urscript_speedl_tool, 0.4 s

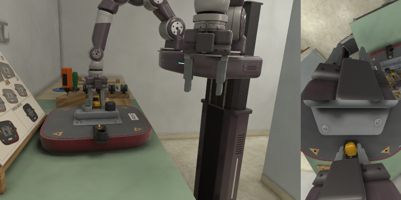R -239 262 1003, 0 100 0, -90 0 -44, 39. L 122 83 492, 0 100 0, -93 0 37, 58. Base. Camera 1156, 1 23 97, 100 -4 0

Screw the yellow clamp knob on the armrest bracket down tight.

speedl(in_tool([0.001, 0.001, 0.000, -0.01, 0.01, 2.24]), a=5) # right
rq_move(165) # right
speedl(in_tool([0.000, 0.000, 0.000, 0.00, 0.00, 0.00]), a=5) # left
rq_move(98) # left
set_base([0.000, 0.000, 0.000])
